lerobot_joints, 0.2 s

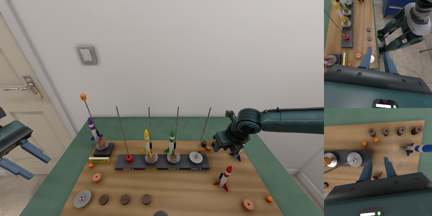R joints 107 54 -128 112 76 -53 -129, 470 -251 121, 28 6 -96, 19 -98 0, 34. L joints 91 92 -91 111 135 -87 92, 311 323 258, -18 -68 -71, -97 26 0, 34. Torso joints 412. Base. Head 0 35. Camera 117 -1 577, 82 -1 -57, -1 -100 0
{"right_j1.pos": 106.7, "right_j2.pos": 54.2, "right_j3.pos": -127.7, "right_j4.pos": 112.0, "right_j5.pos": 76.4, "right_j6.pos": -52.9, "right_j7.pos": -128.9, "right_grip.pos": 31, "left_j1.pos": 90.6, "left_j2.pos": 92.3, "left_j3.pos": -90.9, "left_j4.pos": 110.5, "left_j5.pos": 134.6, "left_j6.pos": -87.5, "left_j7.pos": 92.2, "left_grip.pos": 31, "t1.pos": 412.1, "forward.pos": 0.0, "left.pos": 0.0, "turn_left.pos": 0.0, "pan.pos": -0.5, "tilt.pos": 35.0}

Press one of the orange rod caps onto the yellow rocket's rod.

{"right_j1.pos": 99.1, "right_j2.pos": 49.6, "right_j3.pos": -122.7, "right_j4.pos": 99.5, "right_j5.pos": 82.2, "right_j6.pos": -52.3, "right_j7.pos": -141.6, "right_grip.pos": 31, "left_j1.pos": 90.4, "left_j2.pos": 92.3, "left_j3.pos": -91.1, "left_j4.pos": 110.5, "left_j5.pos": 134.5, "left_j6.pos": -87.2, "left_j7.pos": 91.9, "left_grip.pos": 31, "t1.pos": 414.0, "forward.pos": -0.2, "left.pos": 0.0, "turn_left.pos": 0.0, "pan.pos": -0.5, "tilt.pos": 35.0}
